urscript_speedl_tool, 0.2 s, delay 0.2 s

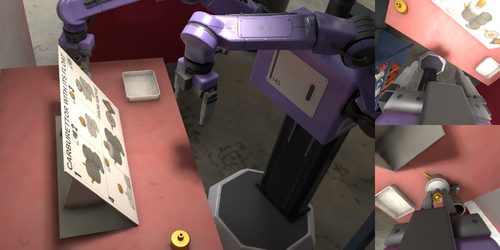R -256 853 1023, 0 100 0, -99 0 12, 26. L 81 700 732, 0 100 0, -59 0 81, 94. Base. Camera 947, 7 72 69, 100 -10 0

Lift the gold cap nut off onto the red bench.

speedl(in_tool([0.003, -0.001, -0.003, 0.00, 0.00, -2.16]), a=5) # right
rq_move(213) # right
speedl(in_tool([0.000, 0.000, 0.000, 0.00, 0.00, 0.00]), a=5) # left
rq_move(0) # left
set_base([0.000, 0.000, 0.00])
